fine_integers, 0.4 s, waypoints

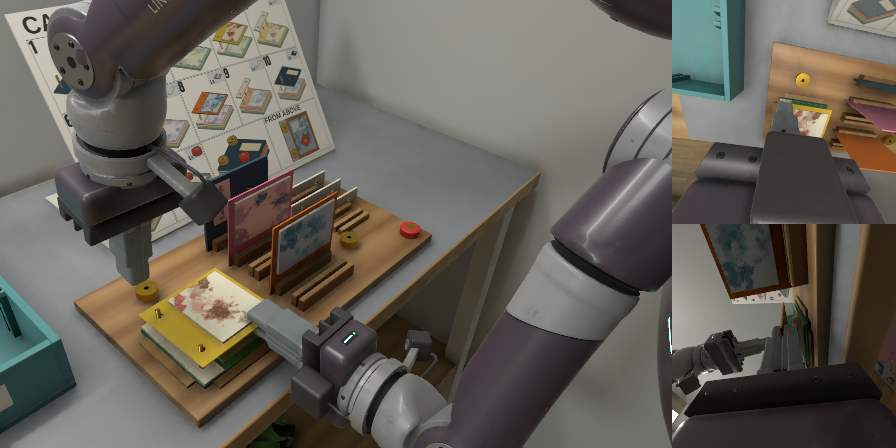R 482 144 49, 98 -18 -4, -5 -1 -100, 4. L 600 197 99, 15 -2 -99, -20 -98 -1, 0. Base. Camera 252 455 450, 37 -72 -59, -87 -50 7
48199,14365,4886,-11668,13643,-13310,373,60047,19702,9896,31101,-3092,2305,0,0,0,0

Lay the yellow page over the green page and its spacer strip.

48243,14362,4234,-12363,13734,-13454,0,60063,19706,9881,31108,-3094,2310,0,-14,-4,0
